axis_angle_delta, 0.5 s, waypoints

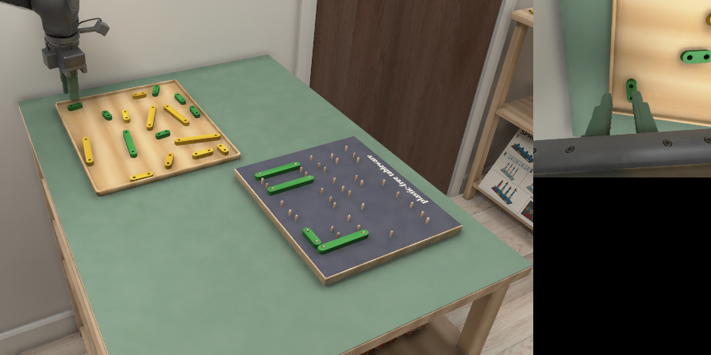R 698 144 46, 5 10 -99, -48 -87 -12, 24. Base. Camera -186 -702 654, 75 30 -59, 39 -92 3

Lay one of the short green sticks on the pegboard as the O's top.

position: -0.4 -0.7 -0.1; rotation: -0.88 0.48 -0.07 6.8
